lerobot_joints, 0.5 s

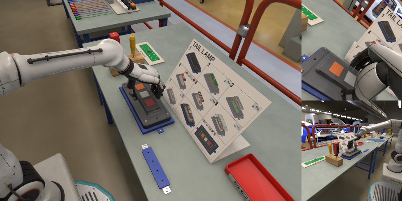R joints -15 -3 110 -33 46 22, 604 116 924, 0 0 -100, 99 -12 0, 65, tips 22 23 176, 30 109 178, 6 109 178, -18 108 173, -39 107 155. Torso joints 322. Base. Camera 269 -429 1533, 39 58 -72, 83 -56 0
{"j1.pos": -15.1, "j2.pos": -3.3, "j3.pos": 110.3, "j4.pos": -32.5, "j5.pos": 46.2, "j6.pos": 21.9, "grip.pos": 47, "thumb_x.pos": 22.1, "thumb_y.pos": 23.2, "thumb_z.pos": 176.4, "index_x.pos": 29.9, "index_y.pos": 109.3, "index_z.pos": 178.3, "middle_x.pos": 5.8, "middle_y.pos": 109.1, "middle_z.pos": 178.1, "ring_x.pos": -17.8, "ring_y.pos": 108.3, "ring_z.pos": 172.9, "little_x.pos": -39.1, "little_y.pos": 106.8, "little_z.pos": 155.3, "t1.pos": 321.9, "forward.pos": 0.0, "left.pos": 0.0, "turn_left.pos": 0.0}

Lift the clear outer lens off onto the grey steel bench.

{"j1.pos": -15.0, "j2.pos": -3.7, "j3.pos": 109.1, "j4.pos": -32.3, "j5.pos": 48.0, "j6.pos": 20.4, "grip.pos": 36, "thumb_x.pos": 22.6, "thumb_y.pos": 43.3, "thumb_z.pos": 173.3, "index_x.pos": 29.7, "index_y.pos": 97.8, "index_z.pos": 177.0, "middle_x.pos": 6.0, "middle_y.pos": 102.9, "middle_z.pos": 176.9, "ring_x.pos": -17.6, "ring_y.pos": 105.4, "ring_z.pos": 172.0, "little_x.pos": -39.1, "little_y.pos": 106.6, "little_z.pos": 155.3, "t1.pos": 322.1, "forward.pos": -0.1, "left.pos": 0.1, "turn_left.pos": 0.0}
